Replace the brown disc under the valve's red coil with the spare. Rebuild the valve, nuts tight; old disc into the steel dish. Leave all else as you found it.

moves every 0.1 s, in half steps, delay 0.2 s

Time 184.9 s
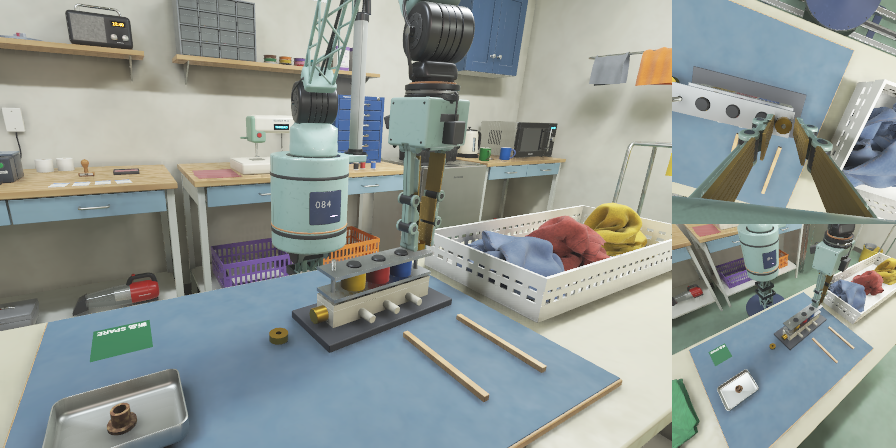C517 R542555410500600500570499571036e519376476

R499500498500452500500
R500500500500480500500
R500500500500492500500
R500500500500500500500
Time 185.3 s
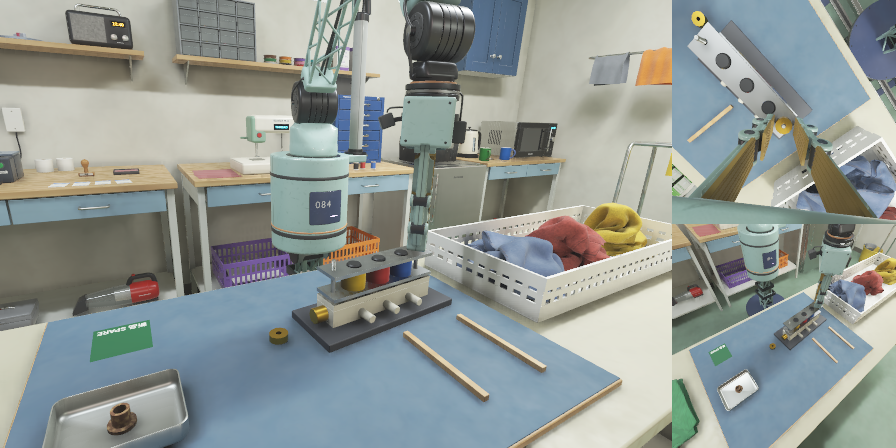C517 R542555410500600500526500597036e519376477

R500500500502532499500
R500500500502564499500
R500500500500578500500
R500500500500578500500
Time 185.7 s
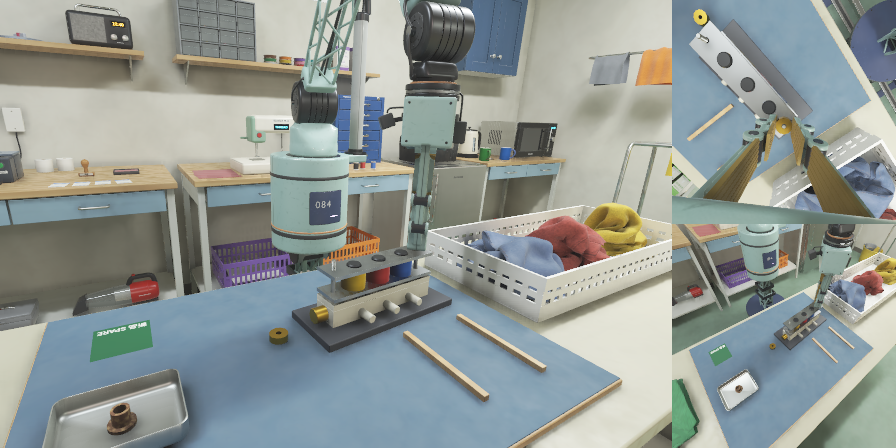C517 R542555410500600500539500592027e519376476

R500500500500578500500
R500500500500578500500
R500500500500580500500
R500500500500580500500
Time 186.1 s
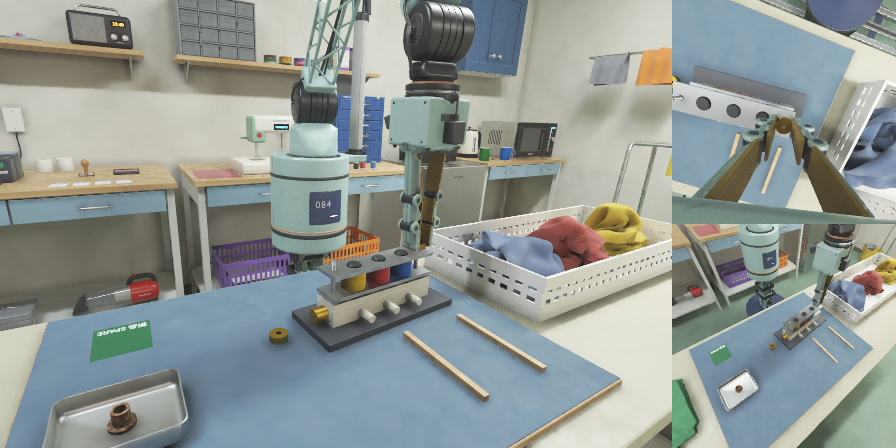C517 R542555410500600500585500553027e519376477

R500500500500578500500
R500500500500578500500
R500500500500578500500
R500500500500578500500
